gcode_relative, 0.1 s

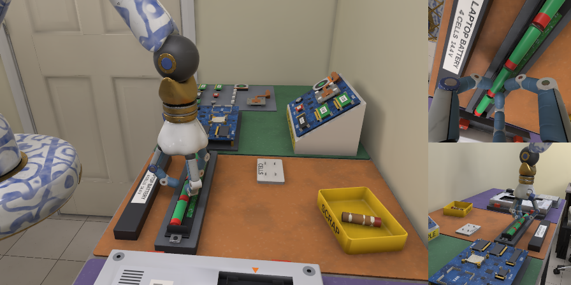R 438 -137 42, 0 0 -100, 92 -40 0, 21, tips 0 -21 132, 15 9 131, -15 8 131. Camera 339 -674 411, 25 86 -45, 96 -29 -2

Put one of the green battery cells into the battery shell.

G91 G1 X-0.2 Y0.1 Z5.5 A0.0 B0.0 C0.0 S47.5
M100 (index) -0.4 0.0 -1.0
